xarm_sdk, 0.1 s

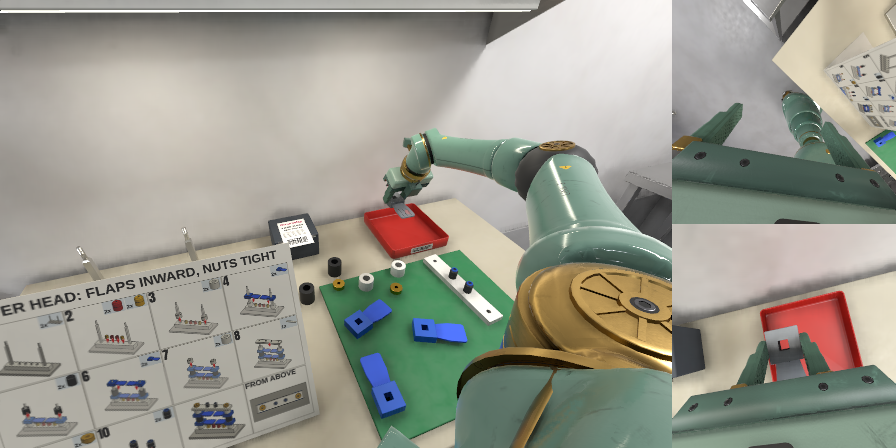R 466 -731 133, 44 -23 -87, -49 -87 -1, 43. L 424 303 402, 0 0 -100, 0 -100 0, 110. Base. Head -49 35. Camera 106 -67 565, 54 -61 -58, -75 -66 0
right.set_servo_cartesian([466.3, -730.8, 133.1, -179.2, -29.9, -29.7])
right.set_gripper_position(335)
left.set_servo_cartesian([424.2, 302.8, 402.0, -180.0, 0.0, 0.0])
left.set_gripper_position(850)
base.move(0.0, 0.0, 0.0)
head.move(-48.7, 35.5)

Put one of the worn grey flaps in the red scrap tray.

right.set_servo_cartesian([465.8, -731.4, 108.3, -179.3, -29.9, -29.6])
right.set_gripper_position(259)
left.set_servo_cartesian([424.6, 303.5, 401.6, -180.0, 0.0, 0.0])
base.move(0.1, 0.2, 0.0)
head.move(-48.6, 35.5)
